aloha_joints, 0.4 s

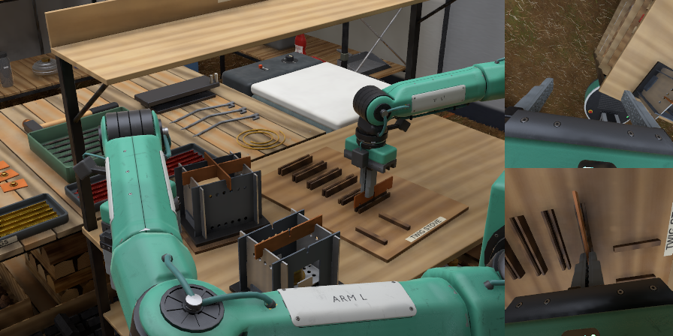R joints 85 59 -90 113 -94 86 -24, 531 -294 55, 1 1 -100, -98 21 0, 2. L joints 111 57 -99 99 -78 97 -138, 579 348 226, 0 0 -100, 0 -100 0, 110. Torso joints 526. Base. Camera -44 914 820, 53 -71 -47, -81 -59 -2
[1.934, 1.003, -1.720, 1.729, -1.354, 1.694, -2.415, 1.00, 1.486, 1.031, -1.577, 1.967, -1.642, 1.498, -0.420, 0.02, 0.526, 0.000, 0.000, 0.000]

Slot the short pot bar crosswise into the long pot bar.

[1.933, 1.003, -1.720, 1.729, -1.354, 1.693, -2.416, 1.00, 1.496, 1.030, -1.569, 1.968, -1.629, 1.514, -0.419, 0.00, 0.526, 0.000, 0.000, 0.000]
